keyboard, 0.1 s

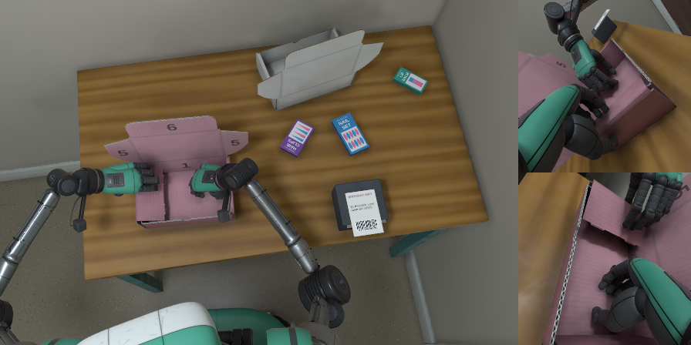R -135 1292 364, 6 100 -2, -97 7 25, 29, tips 15 25 124, 21 69 125, 4 69 125, -13 69 122, -28 71 109. L -307 1244 370, 18 96 23, -98 20 -7, 39, tips 15 -24 124, 21 -78 125, 4 -78 125, -13 -68 121, -28 -69 109. Base. Camera 2111, 0 95 31, 100 0 0

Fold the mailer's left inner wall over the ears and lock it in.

R> z4 L> f3 i4 j2 x3 thumb 0 -1 0 index 0 -1 0 ring 0 2 0 little 0 2 0
